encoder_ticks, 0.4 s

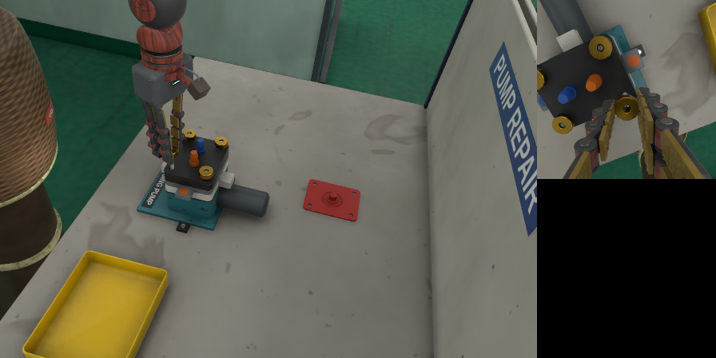R joints 26 13 37 100 0 30 -163, 477 -218 184, 0 0 -100, -68 -73 0, 25. Torso joints 362. Camera 525 -852 737, 16 69 -71, 99 -13 10
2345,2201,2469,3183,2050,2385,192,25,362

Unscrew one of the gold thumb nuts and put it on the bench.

2387,2127,2496,3274,2053,2342,345,14,362
